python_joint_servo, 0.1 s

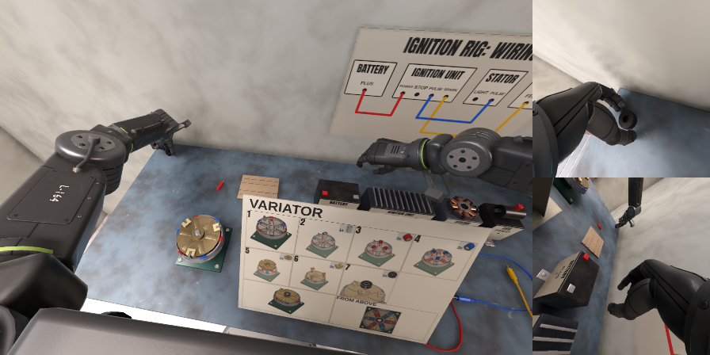R joints 109 68 -122 116 95 -25 -35, 513 -209 182, 38 0 -92, 32 94 13, 16, tips 13 19 104, 13 59 106, 5 36 62, -9 34 55, -18 33 50. L joints 78 31 -117 33 72 -49 80, 669 453 17, 0 0 -100, -54 -84 0, 43, tips 12 -11 104, 20 -67 106, 5 -68 105, -8 -34 55, -18 -33 50. Torso joints 777. Base. Camera 130 9 590, 62 8 -78, 12 -99 0
right.servo_j([1.906, 1.183, -2.131, 2.021, 1.661, -0.441, -0.609])
right.gripper.move(0.016)
right.move_thumb(0.013, 0.019, 0.104)
right.move_index(0.013, 0.059, 0.106)
right.move_middle(0.005, 0.036, 0.062)
right.move_ring(-0.009, 0.034, 0.055)
right.move_little(-0.018, 0.033, 0.050)
left.servo_j([1.357, 0.540, -2.045, 0.571, 1.261, -0.853, 1.401])
left.gripper.move(0.043)
left.move_thumb(0.012, -0.011, 0.104)
left.move_index(0.020, -0.067, 0.106)
left.move_middle(0.005, -0.068, 0.105)
left.move_ring(-0.008, -0.034, 0.055)
left.move_little(-0.018, -0.033, 0.050)
torso.move(0.777)
base.move(0.000, 0.000, 0.000)

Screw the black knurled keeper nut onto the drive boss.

right.gripper.move(0.017)
left.servo_j([1.347, 0.529, -2.038, 0.545, 1.269, -0.848, 1.384])
left.move_middle(0.005, -0.067, 0.105)
